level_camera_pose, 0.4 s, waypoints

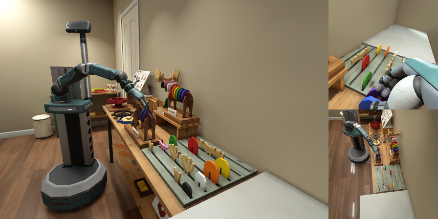R -108 243 941, 42 87 25, 49 1 -87, 19, tips 15 30 124, 24 64 125, 6 64 125. Base. Camera 1254, 1 26 97, 100 -3 0
R473561485542587525549501413019t500500500i500500500m500500500 B500500500

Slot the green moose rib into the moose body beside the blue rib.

R474552499541587527555500416024t500498500i500503500m500503500
